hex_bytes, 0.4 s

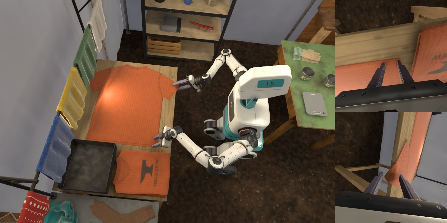R 155 1510 1001, -83 55 8, -54 -84 5, 59. L -6 1485 515, -50 86 4, -9 0 -100, 44. Base. Camera 2304, 5 89 45, 100 -6 0

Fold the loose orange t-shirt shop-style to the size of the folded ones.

8008008008008008008A07FC7EC80A8068127FABBF800800800
